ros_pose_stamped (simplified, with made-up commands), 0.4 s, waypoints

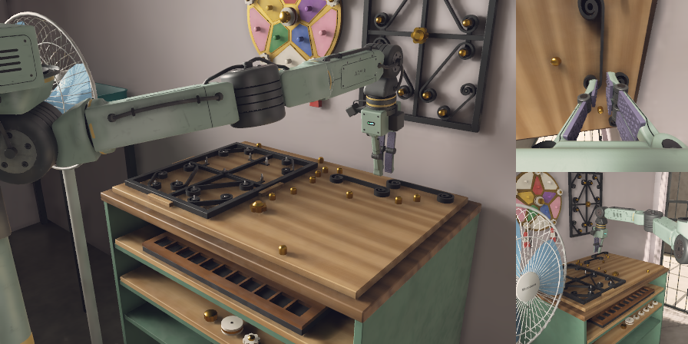R 899 -256 77, 14 0 -99, 99 -2 14, 14. Base. Camera -84 -757 477, 70 62 -36, 66 -75 -2
pose: {position: {x: 0.8994, y: -0.2565, z: 0.0773}, orientation: {x: 0.713, y: 0.698, z: 0.048, w: 0.048}}
gripper: {position: 0.0140}
base: {forward: 0.0000, left: 0.0000, turn_left: 0.000}

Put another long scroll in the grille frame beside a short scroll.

pose: {position: {x: 0.8999, y: -0.2570, z: 0.0766}, orientation: {x: 0.713, y: 0.698, z: 0.048, w: 0.048}}
base: {forward: 0.0358, left: -0.0413, turn_left: 0.000}
